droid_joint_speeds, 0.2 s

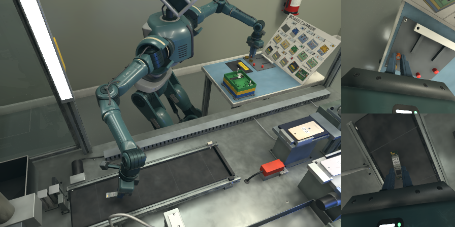R joints 104 100 -110 64 -108 91 113, 183 -766 46, -29 -18 -94, -53 85 0, 19. L joints 93 79 -110 86 92 -73 -118, 417 513 0, 1 -1 -100, 82 -57 1, 13. Torso joints 344. Base. Camera 555 -1099 894, -31 65 -69, 90 43 -1

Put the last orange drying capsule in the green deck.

[0.48, 0.35, -0.08, 1.19, -0.35, 0.40, 0.21, 0.88, -0.02, -0.01, -0.01, -0.01, 0.00, 0.02, 0.00, 0.93, 0.008, 0.000, 0.000, 0.00]
